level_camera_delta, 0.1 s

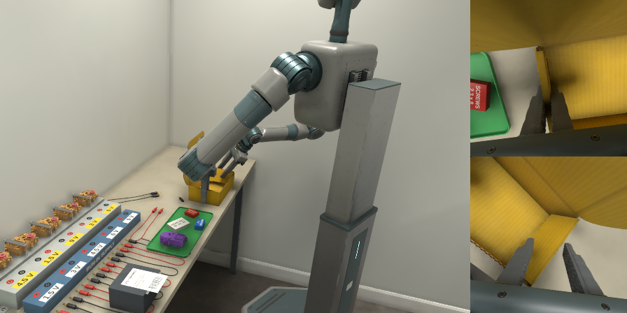R -9 791 1743, -51 84 18, -25 -35 90, 51. L -78 839 1536, 0 100 0, 28 0 96, 9. Base. Camera 860, 3 38 93, 100 -7 0

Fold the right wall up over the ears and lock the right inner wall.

R494497505514482495518 L501512499500501500491
